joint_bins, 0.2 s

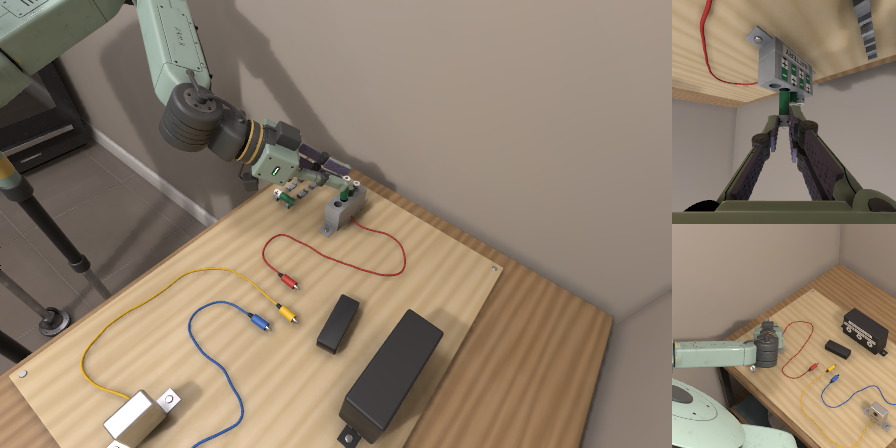R joints -56 108 94 130 141 72 83, 802 -35 105, 86 9 -50, -10 99 0, 13. Torso joints 594. Base. Camera 733 -494 530, 11 64 -76, 99 -6 9

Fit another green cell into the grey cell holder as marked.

128 127 129 128 129 128 127 15 128 128 128 128
